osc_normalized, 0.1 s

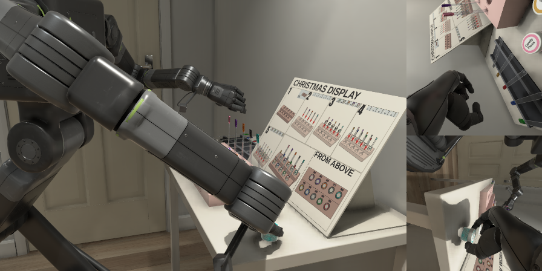R 533 -241 26, 55 53 -64, -69 72 0, 17, tips 15 23 125, 16 67 125, 7 44 72, -10 40 64, -21 39 58. L 463 365 129, 64 55 -54, -65 76 -1, 12, tips 18 -28 107, 18 -66 107, 7 -43 74, -10 -40 66, -22 -39 59. Base. Camera 488 -840 367, -13 96 -26, 99 13 0

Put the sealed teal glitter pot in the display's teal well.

[0.003, 0.001, 0.026, 0.000, 0.000, 0.000, 0.94, 0.001, 0.016, -0.001, 0.000, 0.000, 0.000, 0.000, 0.000, -0.008, 0.000, 0.000, -0.008, 0.000, 0.007, -0.010, 0.000, 0.000, 0.000, 0.000, 0.000, 0.000, 0.75, 0.000, 0.000, 0.000, 0.000, 0.000, 0.000, 0.000, 0.000, 0.000, 0.000, 0.000, 0.000, 0.000, 0.000, 0.000, 0.000, 0.000, 0.000]
